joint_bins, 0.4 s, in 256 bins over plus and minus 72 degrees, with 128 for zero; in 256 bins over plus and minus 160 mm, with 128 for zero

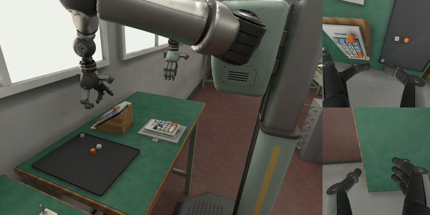R joints 126 64 -126 126 -79 10 59, 415 -334 172, -1 0 -100, 1 100 0, 72, tips 0 -45 145, 23 44 147, 0 44 147, -23 44 147. L joints 109 33 -115 93 -70 17 67, 569 182 151, 0 -7 -100, -11 99 -7, 25, tips 0 22 129, 23 -101 130, 0 -20 131, -23 -99 132. Torso joints 707. Base. Camera 51 759 479, 33 -85 -41, -93 -38 3

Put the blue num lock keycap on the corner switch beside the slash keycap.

128 128 128 128 128 128 128 145 128 128 128 128 128 128 128 128 128 128 128 128 106 123 130 99 136 118 155 50 128 128 128 128 127 127 128 128 128 128 128 127 128 128 128 128
